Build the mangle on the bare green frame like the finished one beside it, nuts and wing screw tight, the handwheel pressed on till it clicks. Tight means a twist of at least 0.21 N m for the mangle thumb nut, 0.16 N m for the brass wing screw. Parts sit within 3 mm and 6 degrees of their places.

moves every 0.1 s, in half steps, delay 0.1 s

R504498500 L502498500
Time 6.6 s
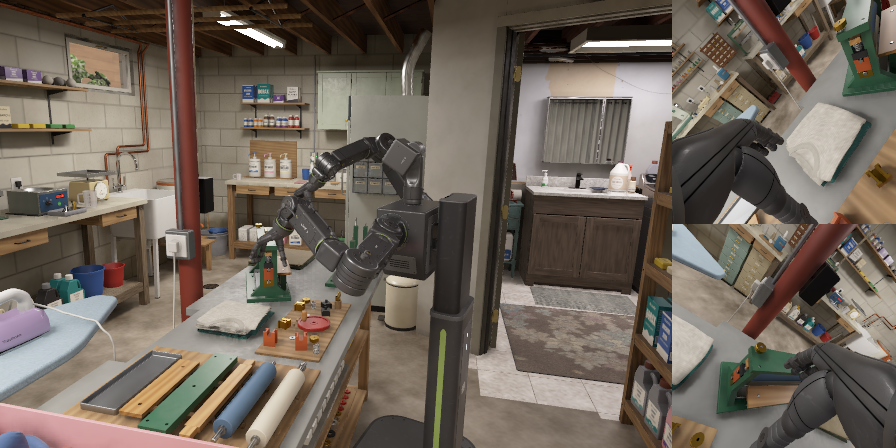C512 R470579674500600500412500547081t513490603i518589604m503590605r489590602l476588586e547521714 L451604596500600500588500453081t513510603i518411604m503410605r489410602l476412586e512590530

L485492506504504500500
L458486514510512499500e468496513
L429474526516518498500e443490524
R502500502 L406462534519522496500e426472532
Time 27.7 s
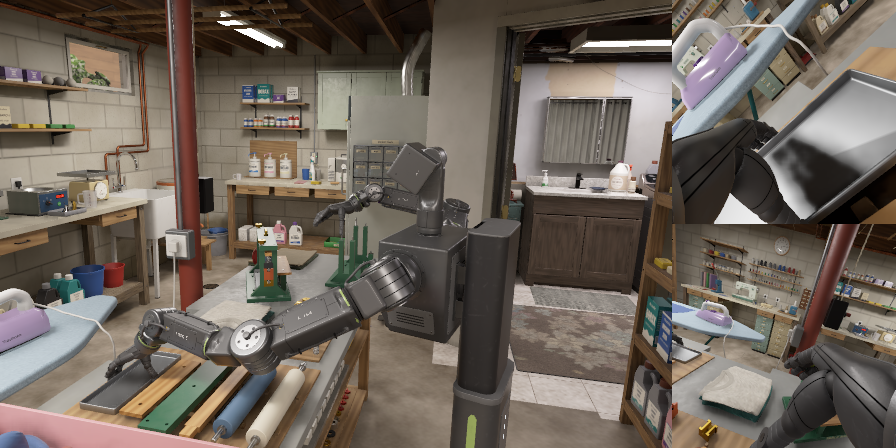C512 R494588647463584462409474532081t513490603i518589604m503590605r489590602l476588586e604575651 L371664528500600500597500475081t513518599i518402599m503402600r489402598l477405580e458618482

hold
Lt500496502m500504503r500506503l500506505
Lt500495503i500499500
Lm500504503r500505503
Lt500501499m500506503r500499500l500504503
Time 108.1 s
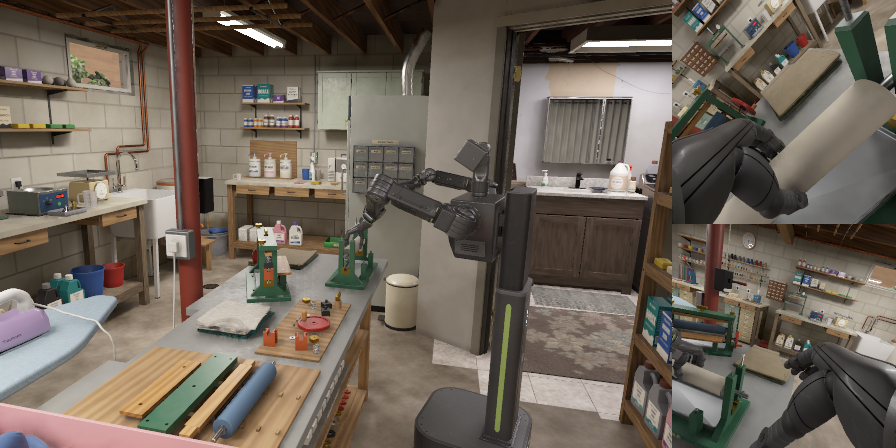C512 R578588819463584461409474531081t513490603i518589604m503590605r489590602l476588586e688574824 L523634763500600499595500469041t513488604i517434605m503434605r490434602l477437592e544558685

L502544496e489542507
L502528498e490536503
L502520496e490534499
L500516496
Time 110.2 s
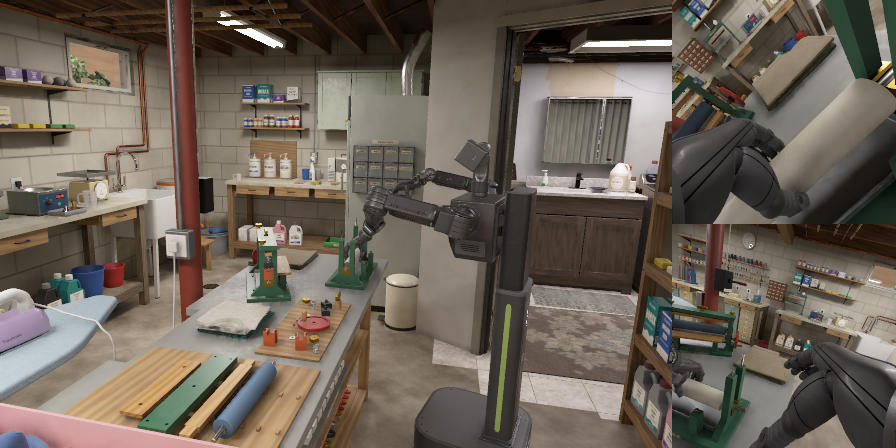C512 R578588819463584461409474531081t513490603i518589604m503590605r489590602l476588586e688575824 L523648763499600499595500469045t514490604i517432605m503433605r490433602l477437592e541570687

Lt500503500i500497500m500496500r500496500l500496500
L500500498t499508500i500491500m500492500r500492500l500491500
Lt499506500i500493500m500494500r500494500
Lt499503500i500497500m501498500r500497500
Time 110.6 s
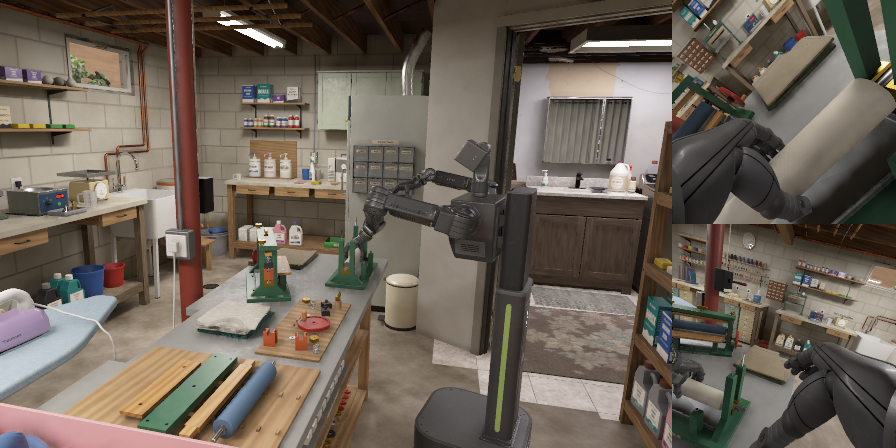C512 R578588819463584461409474531081t513490603i518589604m503590605r489590602l476588586e688575824 L523648763500600499595500469057t513495605i517425606m503426605r490427602l477429592e541570687

Lt500499500i501502500m501501500
Lt500499500
Li500502500m500501500
Lt500499500i500501500
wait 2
L502486496
L502470496
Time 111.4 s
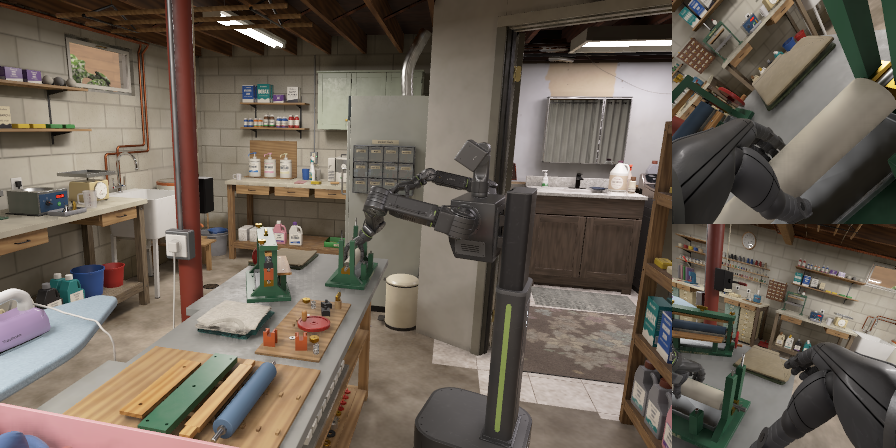C512 R578588819463584461409474531081t513490603i518589604m503590605r489590602l476588586e688575824 L523648763500600499595500469057t513495604i518426605m503426605r490425602l477426592e541570687

L500450496
L496436496
L481430486502500502500e503460474
L465428472504500502500
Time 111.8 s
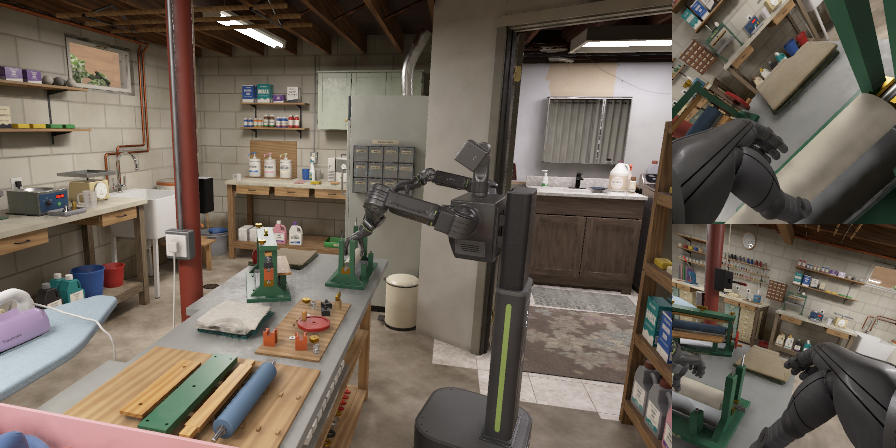C512 R578588819463584461409474531081t513490603i518589604m503590605r489590602l476588586e688575824 L523641762499600499595500469056t513495604i518426605m503426605r490425602l477426592e541567685

L441420453506500505500
L426412440507500507500
L415406426507498509500
L410406418507498509500e500468409
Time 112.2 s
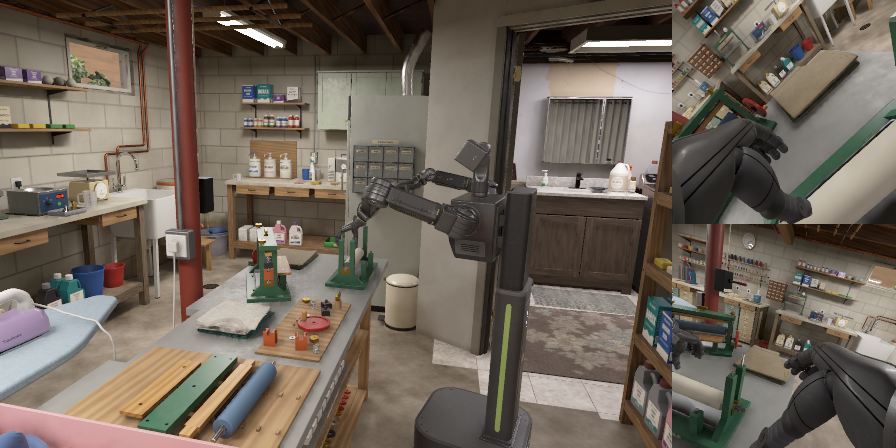C512 R578588819463584461409474531081t513490603i518589604m503590605r489590602l476588586e688575824 L513628756497600502595504469056t513495604i518426605m503426605r490425602l477426592e541561676

L411410412507498511500e504472406
L412414404507500511500e506478404
L414418398507500513500e509486402
L417422390507500513500e511494401
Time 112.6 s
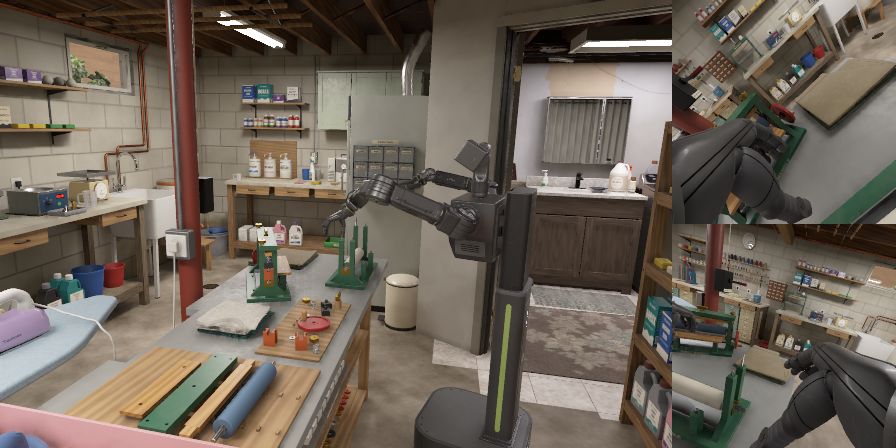C512 R578588819463584461409474531081t513490603i518589604m503590605r489590602l476588586e688575824 L498613742491599506595510470056t513495604i518426605m503426605r490425602l477426592e541556661

L420428385507498513500e515500401
L425434377507498513500e517508399
L429442372506500515500e521514400
L434446368504500515500e525520402
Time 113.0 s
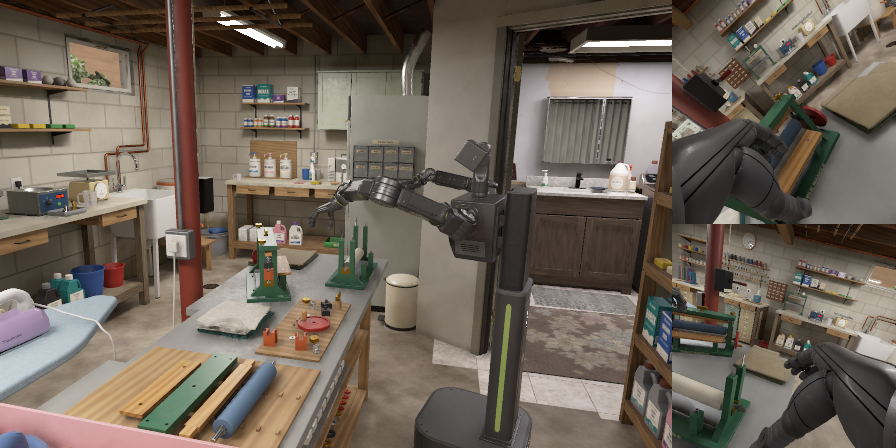C512 R578588819463584461409474531081t513490603i518589604m503590605r489590602l476588586e688575824 L487603726485598510594517471056t513495604i518426605m503426605r490425602l477426592e543555644

L440452363504500517500e529528403
L445456359506500515500e533536403
L451462356506500517500e535550403
L456466352506500517500
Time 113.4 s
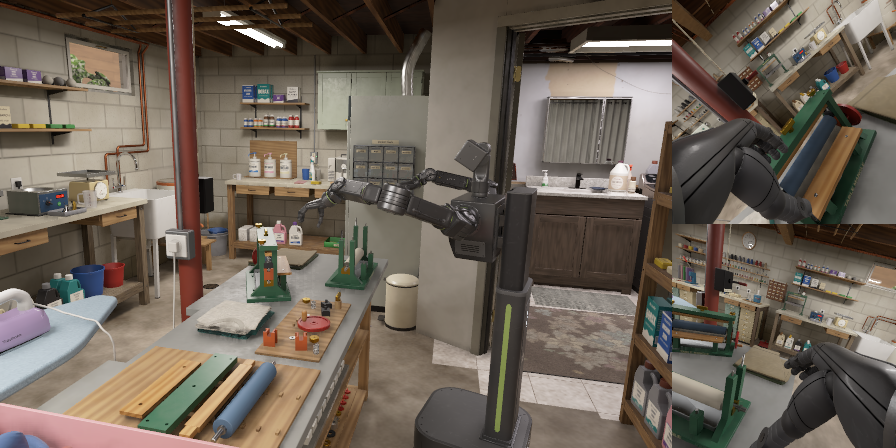C512 R578588819463584461409474531081t513490603i518589604m503590605r489590602l476588586e688575824 L475594702476596514592527471056t513495604i518426605m503426605r490425602l477426592e548559627

L460470351504500517500
L464474349504500517500
L471478356504498515500
L476482367504498515500
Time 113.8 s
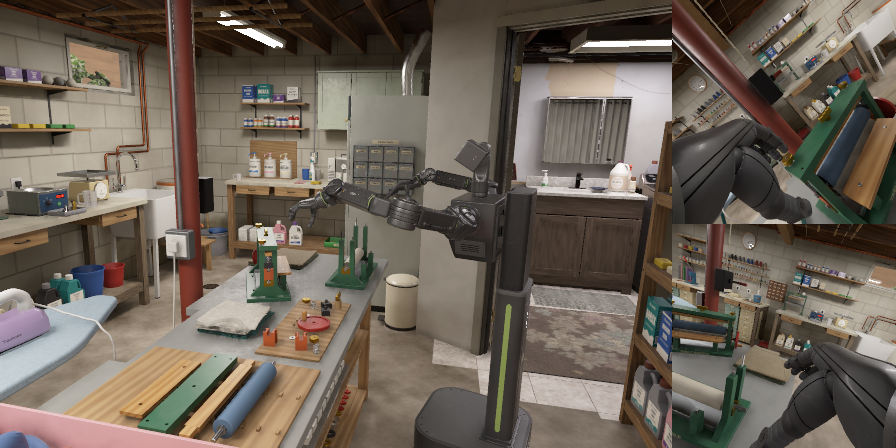C512 R578588819463584461409474531081t513490603i518589604m503590605r489590602l476588586e688574824 L468590681469594516589535472056t513495604i518426605m503426605r490425602l477426592e554568613

L482486387505498513500
L488488410503500510500
L494492443
L497496470
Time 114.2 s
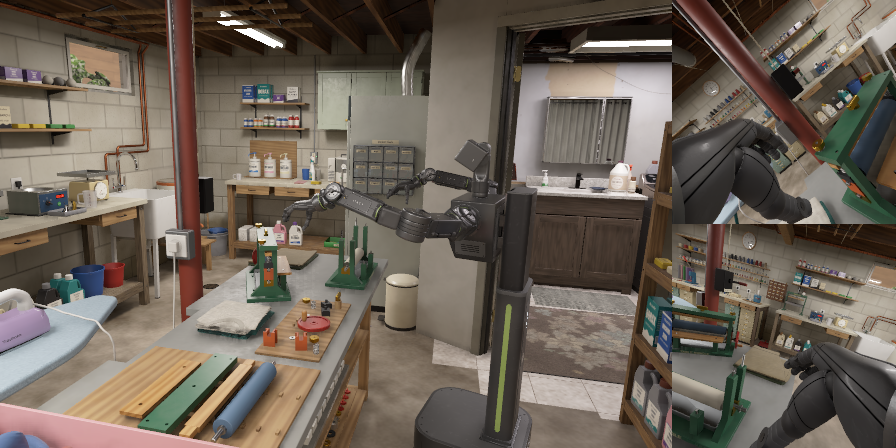C512 R578587819463584461409474531081t513490603i518589604m503590605r489590602l476588586e688574824 L464587661462590519587542473056t513495604i518426605m503426605r490425602l477426592e560575604

hold
hold
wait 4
L504498504
hold
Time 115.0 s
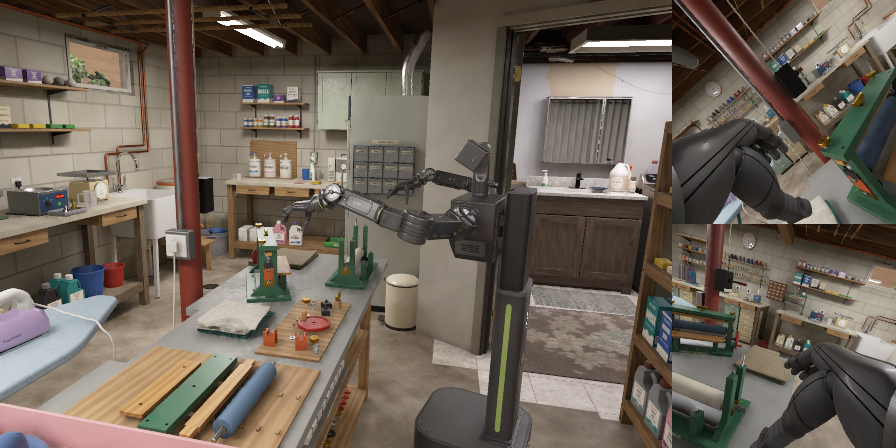C512 R578588819463585461409474531081t513490603i518589604m503590605r489590602l476588586e688574824 L464587658461590519586543473056t513495604i518426605m503426605r490425602l477426592e562577603

hold
hold
L504498500
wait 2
B500501500
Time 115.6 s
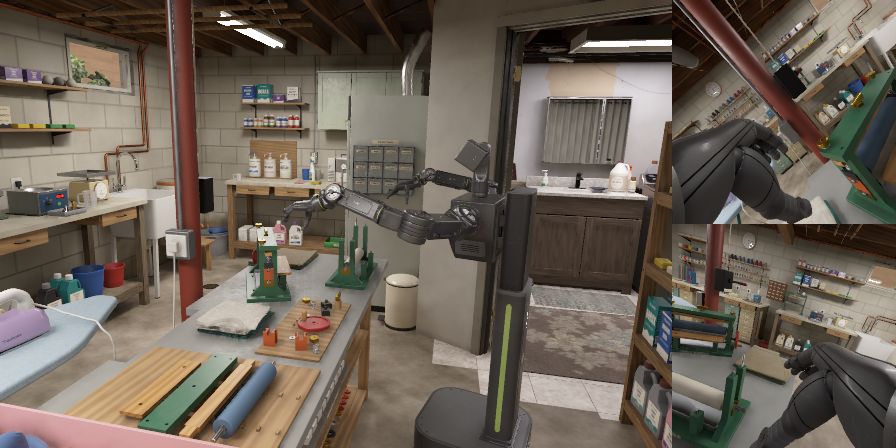C512 R578588819463585461409474531081t513490603i518589604m503590605r489590602l476588586e688574824 L464587659461590519586543473056t513495604i518426605m503426605r490425602l477426592e561576603

B501504502
B502509504
B503515505
B503521507
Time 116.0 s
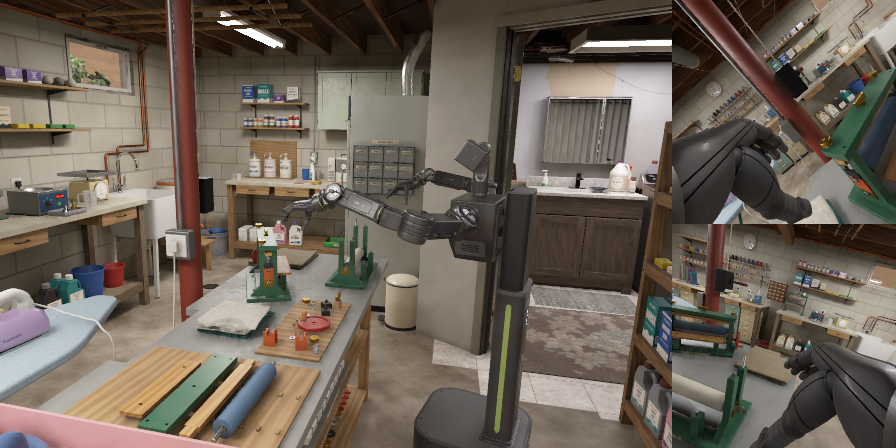C512 R576588818463584461408474530081t513490603i518589604m503590605r489590602l476588586e686574823 L464586657461590518586543473056t513495604i518426605m503426605r490425602l477426592e561576601

B504526509
B505531511
B506536512
B506540514
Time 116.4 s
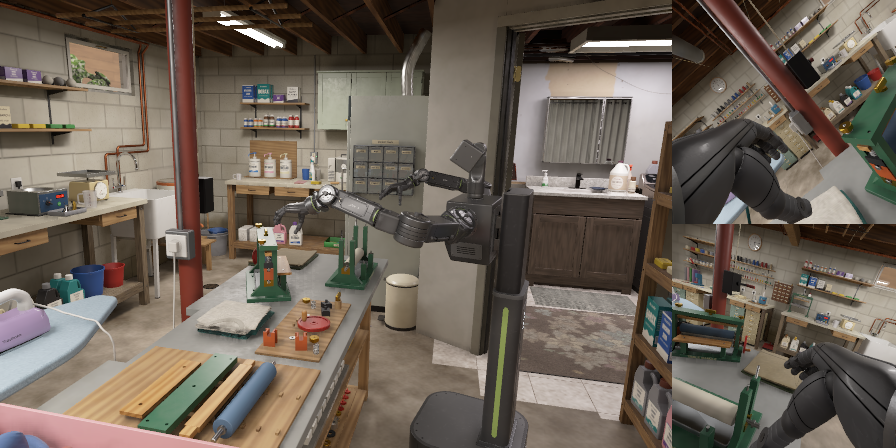C512 R566588807464584460408474528081t513490603i518589604m503590605r489590602l476588586e676574815 L457587643460590517587543476056t513495604i518426605m503426605r490425602l477426592e556576590

B507544516
B508548517
B509553518
B509556520
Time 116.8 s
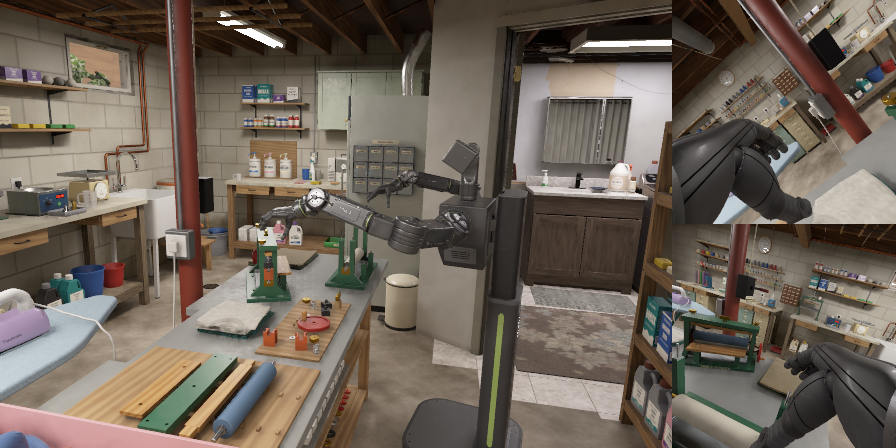C512 R551588790466584459407474524081t513490603i518589604m503590605r489590602l476588586e659574801 L450587622460590516588543479056t513495604i518426605m503426605r490425602l477426592e550576571

B509559521
B509562522
B510565523
B511567524
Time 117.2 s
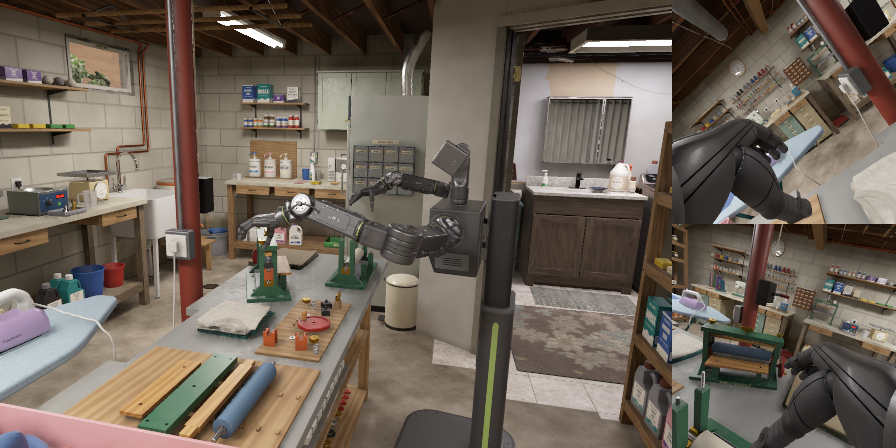C512 R527588760469584457405474518081t513490603i518589604m503590605r489590602l476588586e636574781 L438587585459590513589543485056t513495604i518426605m503426605r490425602l477426592e542577544

B511569524
B511571524
B511572525
B511572526
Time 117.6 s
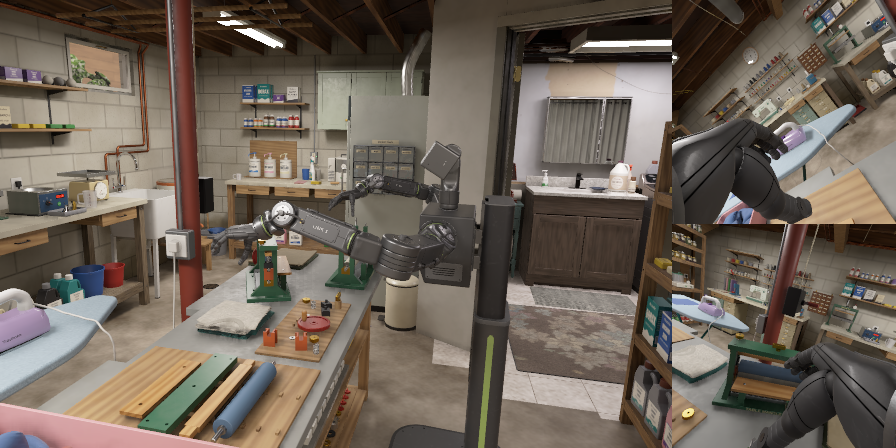C512 R504588726472584454404474511081t513490603i518589604m503590605r489590602l476588586e611574755 L427587546458590510590543492056t513495604i518426605m503426605r490425602l477426592e535577512

B510572526
B510572525
B511571525
B511570525
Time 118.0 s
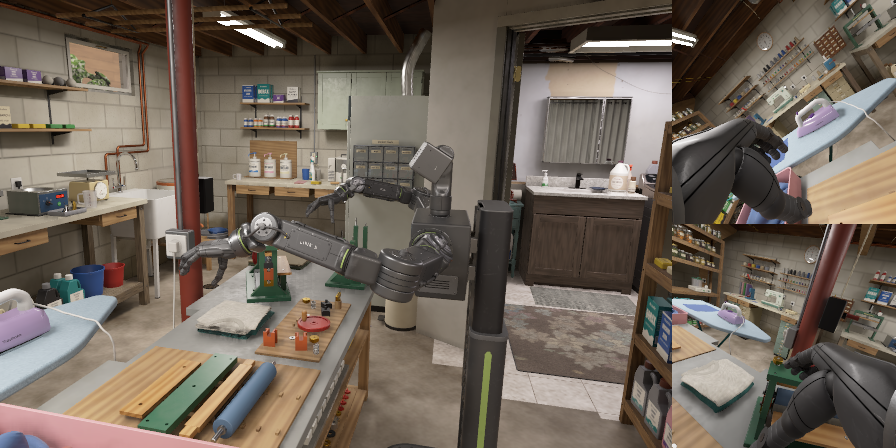C512 R483588689476585452403474503081t513490603i518589604m503590605r489590602l476588586e588574726 L421587502457590507590543499056t513495604i518426605m503426605r490425602l477426592e530577477

B511569524
B510567523
B510565523
B510563522
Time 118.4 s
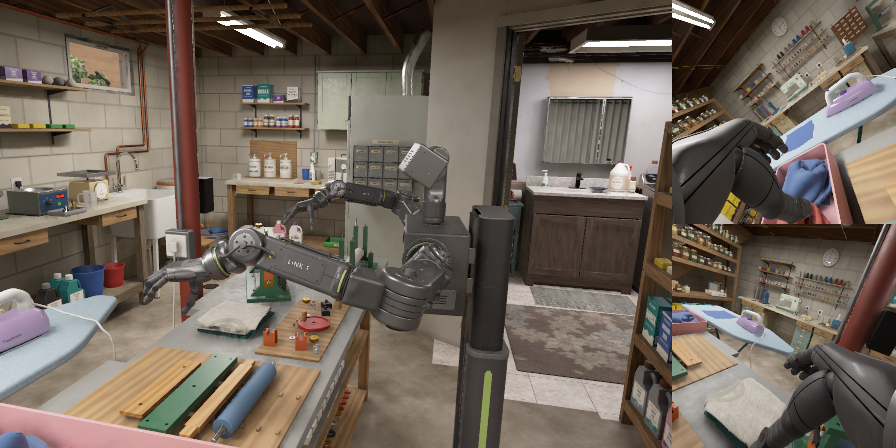C512 R465588652479585451404474496081t513490603i518589604m503590605r489590602l476588586e567574697 L417587461457590503590543506056t513495604i518426605m503426605r490425602l477426592e528577445

B509560521
B509556520
B508552519
B508549517
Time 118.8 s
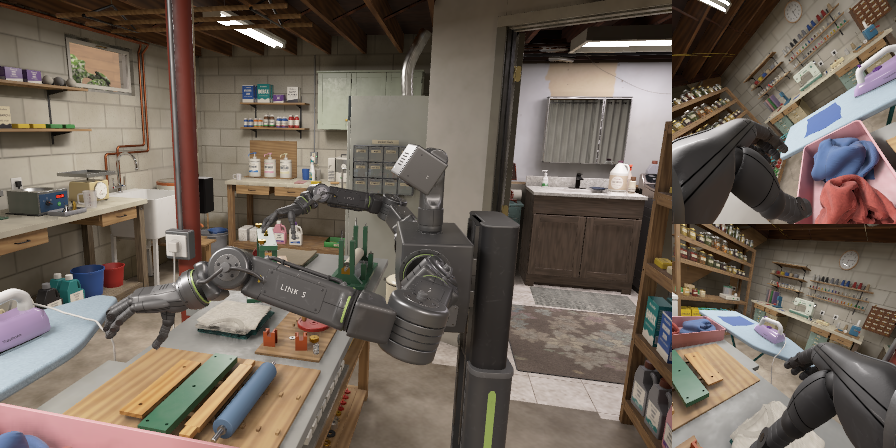C512 R453587618483585450404474490081t513490603i518589604m503590605r489590602l476588586e551574670 L417587425457590501590543512056t513495604i518426605m503426605r490425602l477426592e529577416

B507545516
B507540514
B506536513
B505531511
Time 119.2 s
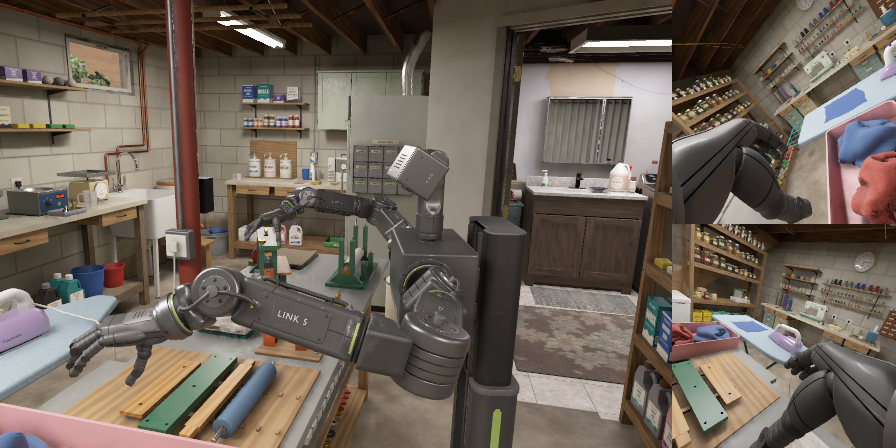C512 R444587592485585449405474485081t513490603i518589604m503590605r489590602l476588586e540574649 L418587398457590499589543516056t513495604i518426605m503426605r490425602l477426592e530577394

B504526509
B504521507
B503516505
B502510504
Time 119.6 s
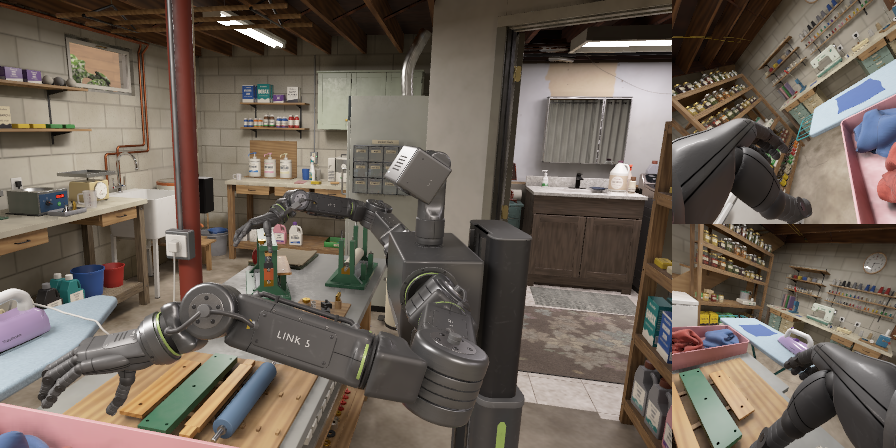C512 R440587577487585448405474482081t513490603i518589604m503590605r489590602l476588586e534575636 L419587382457590497588543519056t513495604i518426605m503426605r490425602l477426592e532577381

hold
hold
hold
hold
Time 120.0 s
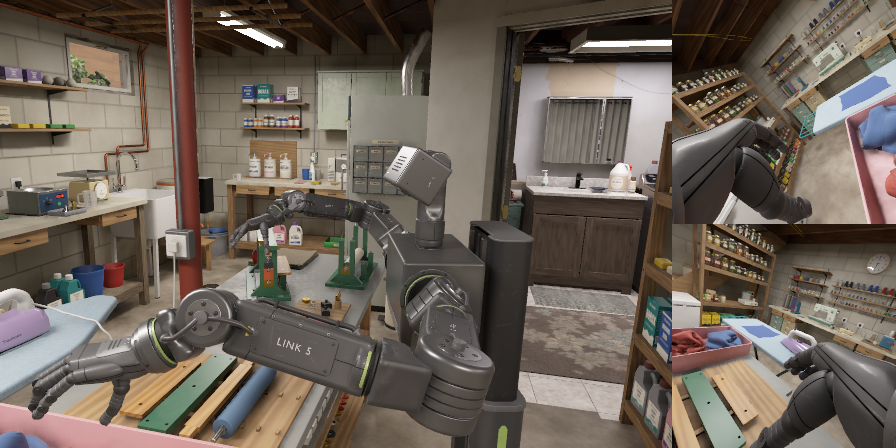C512 R439588574487585448405474481081t513490603i518589604m503590605r489590602l476588586e532575633 L420587378457590497588543519056t513495604i518426605m503426605r490425602l477426592e532577378

hold
R482516484505502494500t500501500i500499500m500499500r500499500l500499500
R461536470507506487500t500505501i500495501m500495500r500495500l500497502e444468480
R437558451512510479500t500504501i500494501e413458466
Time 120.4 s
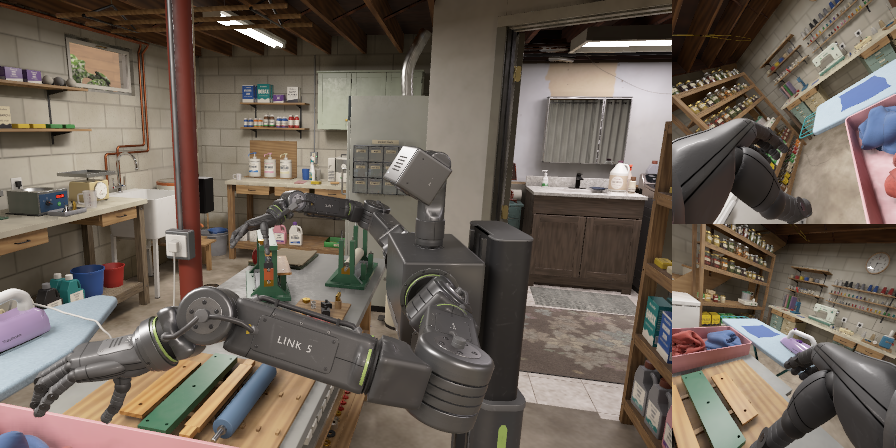C512 R438588574487585449405475482081t513490603i518589604m503589605r489590602l476587586e532574633 L420587379457590497588543519056t513495604i518426605m503426605r490425602l477426592e532577379

R422572437517512476500t500507501i500494501m500495500r500495500
R416582424519514476500i500496500m500495500r500495500l500497501
R415586416521518476500t500513502i500494501m500497500l500496502
R417590413522520480500t500501500i500499500r500499500l500499500
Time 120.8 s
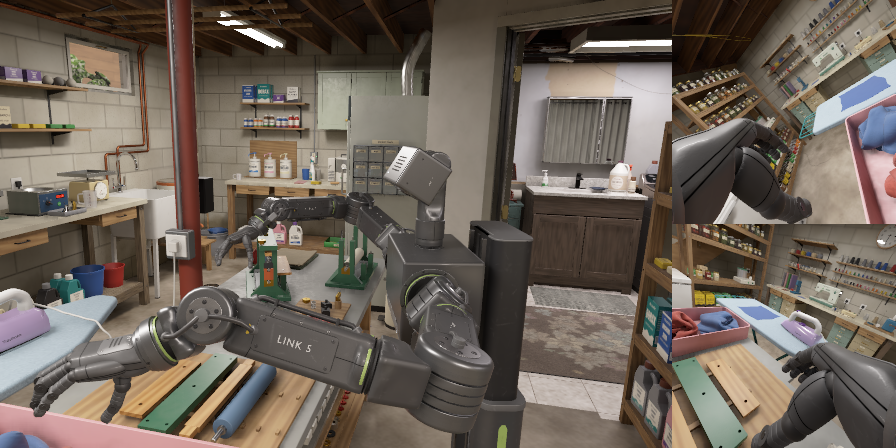C512 R427599565496590456402488485073t513497605i518581606m503583605r490583602l476584588e516566627 L420587379457590497588543519056t513495604i518426605m503426605r490425602l477426592e532577378

R419592411524522482500t500509500i500496500m500497500r500499500l500499501
R424594407526522487500t501520499i500490500m500494500e378490386
R428596406527524489500t500496499i500502499m500499500e385500375
R432598404527524491500
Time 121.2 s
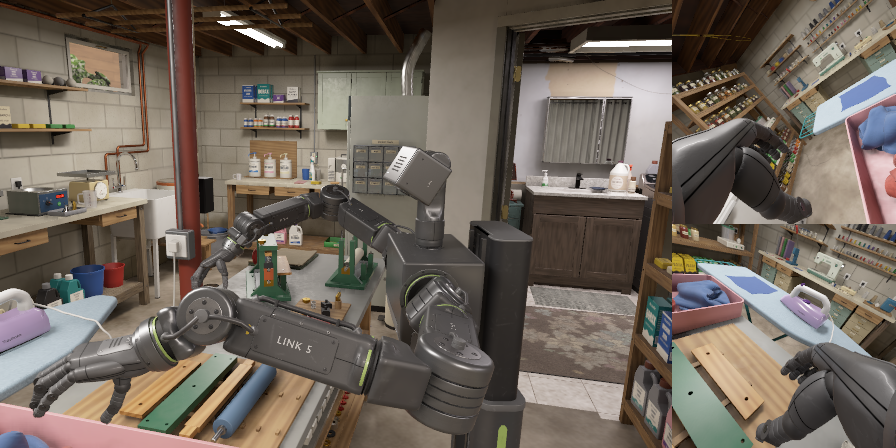C512 R414614551503595468400502496056t513509605i518575606m503579605r490581602l476582589e496560611 L420587378457590497588543519056t513495604i518426605m503426605r490425602l477426592e532577378

R436598403527524495500m500503500
R441598399528524499500i500503500e411542352
R445598399528526501500e424560349
R452592402526524503500t500499500e436574350
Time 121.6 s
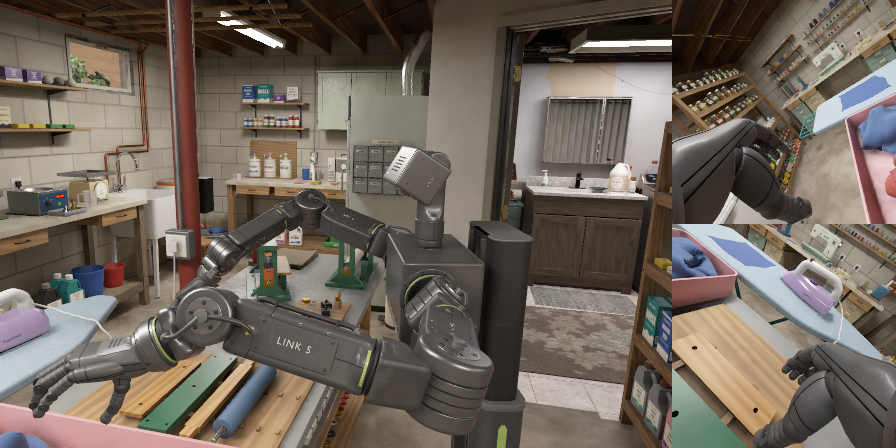C512 R404628538505598480400506507068t513500605i518580605m503580605r490581602l476582589e480563589 L420587378457590497588543519056t513495604i518426605m503426605r490425602l477426592e532577378

R459586411524522505500e453586362
R468572424519518506500e470586384
R476558441515514508500e482580408
R488536464510510505500
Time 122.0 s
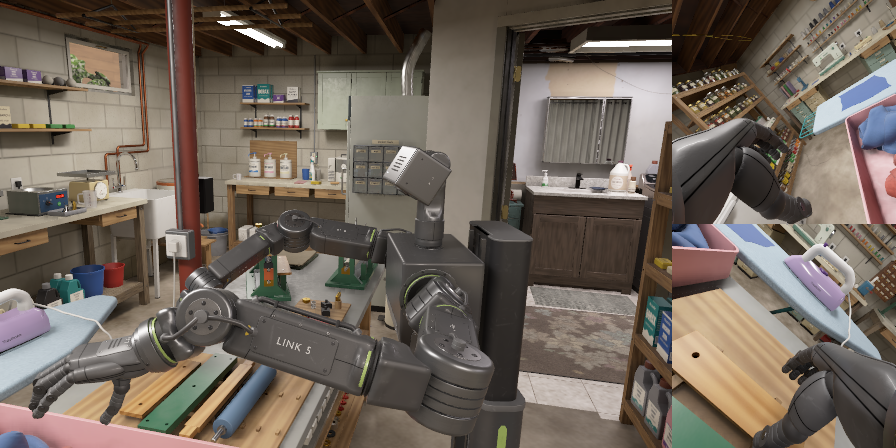C512 R395645521503600496402504522070t513498604i518581605m503581605r490581602l476582589e471575567 L420587378457590497588543519056t513495604i518426605m503426605r490425602l477426592e532577378

hold
hold
hold
R502500502
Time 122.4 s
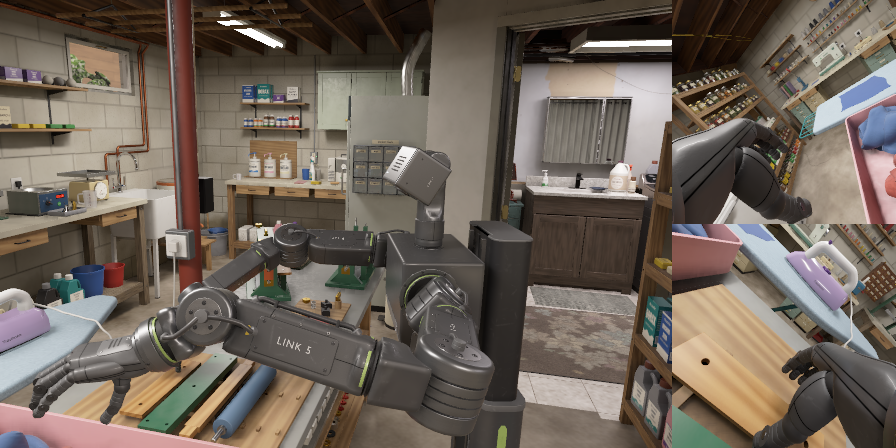C512 R393649517501600500403501526070t513498604i518581605m503581605r490581602l476582589e470582560 L420587378457590497588543519056t513495604i518426605m503426605r490425602l477426592e532577378

hold
hold
R500518502
R500536502
R500552504
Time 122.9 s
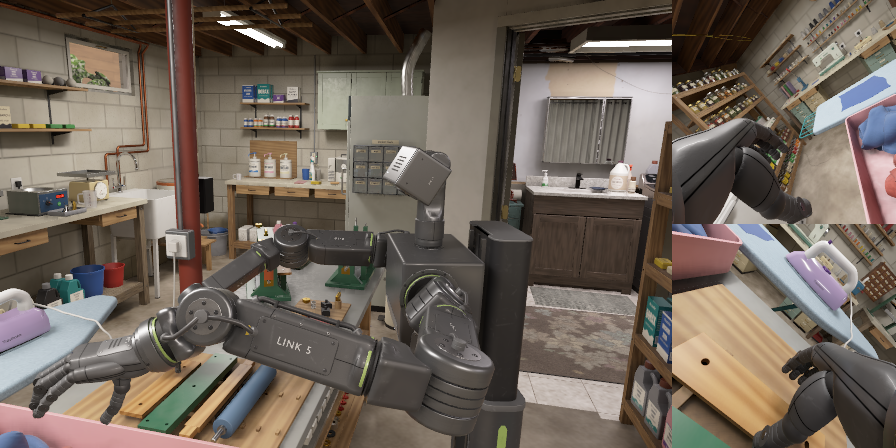C512 R393650517500600500403500526070t513498604i518581605m503581605r490581602l476582589e470582560 L420587378457590497588543519056t513495604i518426605m503426605r490425602l477426592e532577378

R500556502
R502550502
R502540502
hold
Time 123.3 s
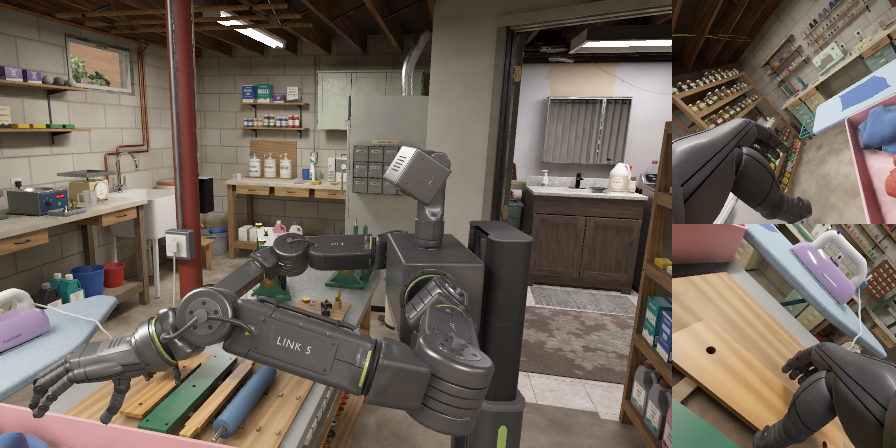C512 R393659517501600500403501526070t513498604i518581605m503581605r490581602l476582589e470588557 L420587378457590497588543519056t513495604i518426605m503426605r490425602l477426592e532577378

R504512502
hold
hold
R502498502
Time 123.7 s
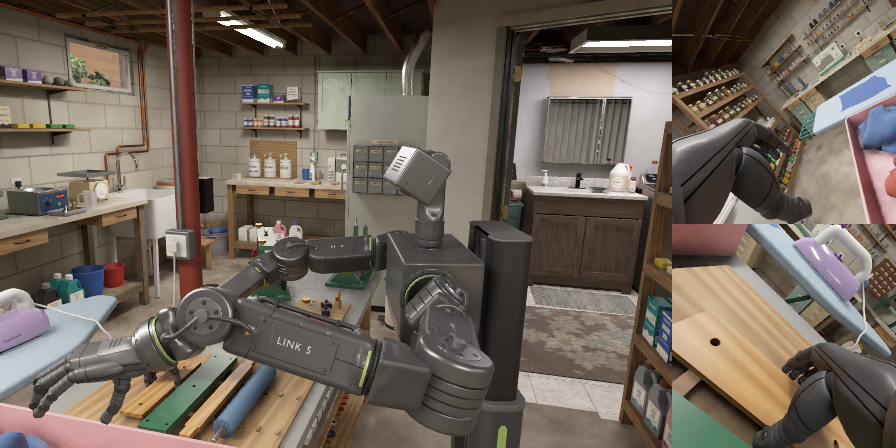C512 R393662517501600500403501526070t513498604i518581605m503581605r490581602l476582589e470590557 L420587378457590497588543519056t513495604i518426605m503426605r490425602l477426592e532577378

hold
Rt500505500i500495500m500495500r500495500l501496502
hold
Rt500505500i500495500m500495500r500495500
Rt500502500i500495500m500495500r500495500l500497501
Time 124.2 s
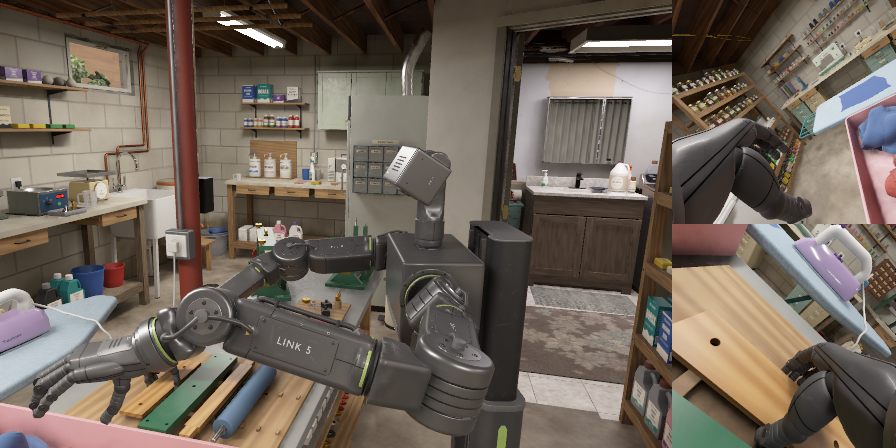C512 R392662517500600500403501526062t513502604i518576605m503576605r490576602l477578591e470590557 L420587378457590497588543519056t513495604i518426605m503426605r490425602l477426592e532577378

Rt500499500i500495500m500495500r500495500l500497501
Ri500495500m500495500r500495500l500494501
Ri500500501m500495500r500495500l500494500
Ri500501500m500495500r500495500l500495500
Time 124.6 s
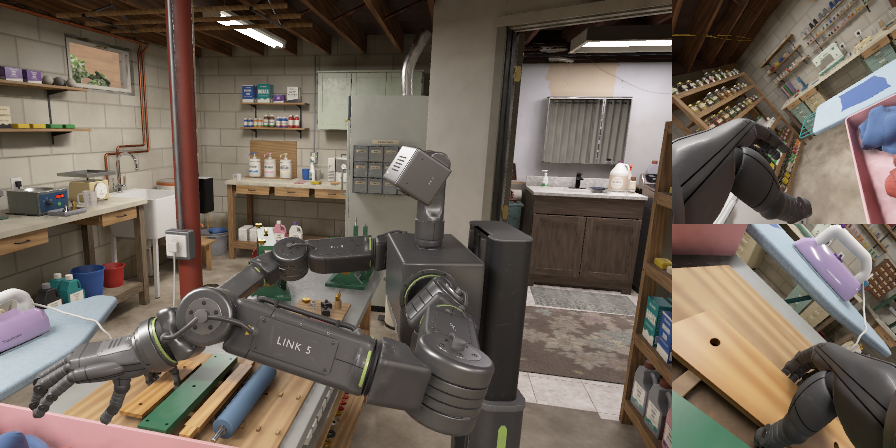C512 R392662517500600500403501526058t513501604i518572605m503571605r490571602l477573592e470590557 L420587378457590497588543519056t513495604i518426605m503426605r490425602l477426592e532577378

Rt500508501i500497500m500499500r500499500l500497500
Rt500517500i500492499m500499499r500499500
Rt500523499i500489499m500498499r500499500
Rt500520499i500491499m500496499
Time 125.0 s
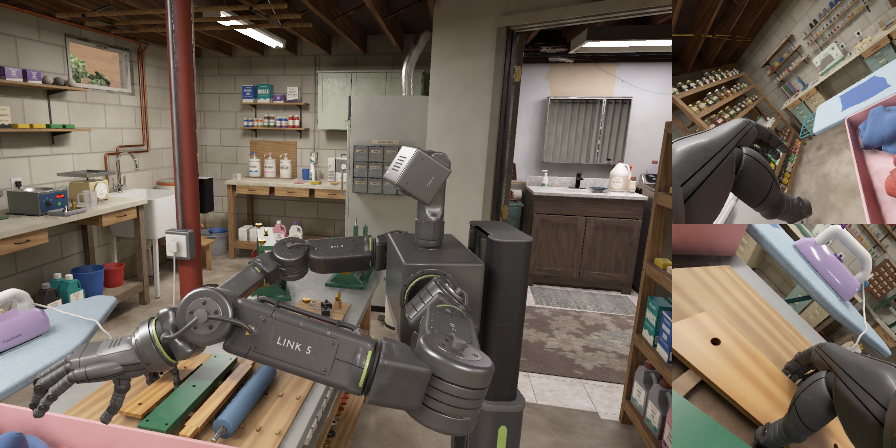C512 R392662517501600500403501526056t513502605i518571605m503571605r489570602l477569592e470590557 L420587378457590497588543519056t513495604i518426605m503426605r490425602l477426592e532577378

R504494502i500490499m500494499l500499500
R504484502i500489499
R502468502
R502454500
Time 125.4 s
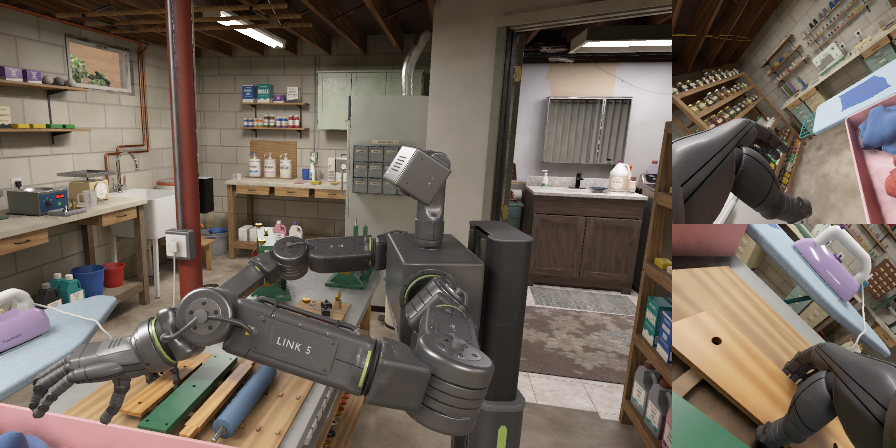C512 R392661517500600500403500526055t513503605i518571605m503571605r489571602l477568592e470590557 L420587378457590497588543519056t513495604i518426605m503426605r490425602l477426592e532577378

R504444500
R504438502
R504446502
hold
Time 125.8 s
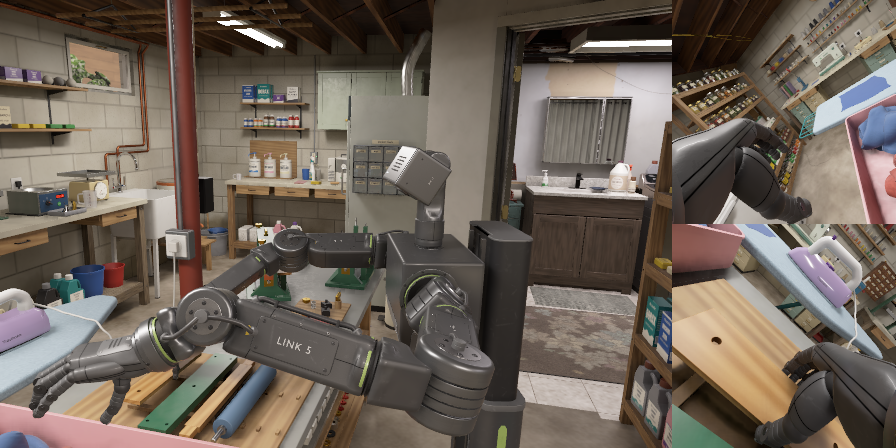C512 R392652517500600500403500526055t513503605i518571605m503571605r489571602l477568592e470585559 L420587378457590497588543519056t513495604i518426605m503426605r490425602l477426592e532577378

hold
hold
R502496502
hold
hold
